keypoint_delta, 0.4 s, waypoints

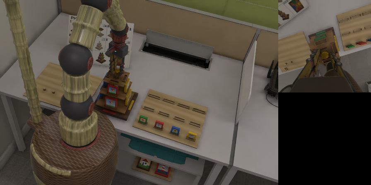R -7 1184 1262, 0 100 -1, 83 -1 -56, 37. Base. Camera 1454, 7 73 68, 100 -9 0

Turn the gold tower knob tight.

R501500501494500447506501551
